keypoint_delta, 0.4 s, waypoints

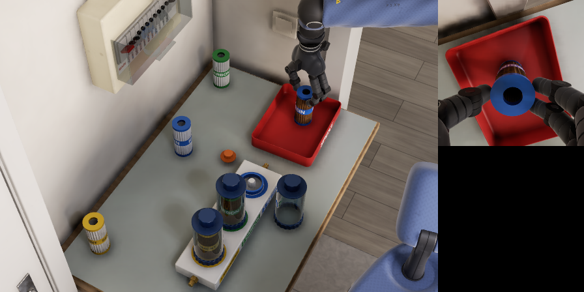R 240 1483 1424, 2 100 -1, 64 -2 -77, 49, tips 0 -36 176, 15 37 178, -15 34 177. Camera 2472, -1 77 63, 100 1 0

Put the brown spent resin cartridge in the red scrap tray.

R500480500488500512512500488t500491501i500507501m500509500
